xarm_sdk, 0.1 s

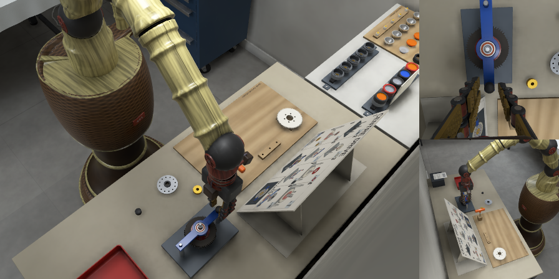R 689 -162 120, 0 -1 -100, -99 14 0, 33. Base. Camera 908 -507 1039, -34 45 -83, 79 61 1
arm.set_servo_cartesian([688.6, -161.6, 119.5, -180.0, -0.4, -97.8])
arm.set_gripper_position(212)
base.move(0.0, 0.0, 0.0)

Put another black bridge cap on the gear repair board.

arm.set_servo_cartesian([688.7, -161.6, 117.0, -179.9, -0.4, -97.8])
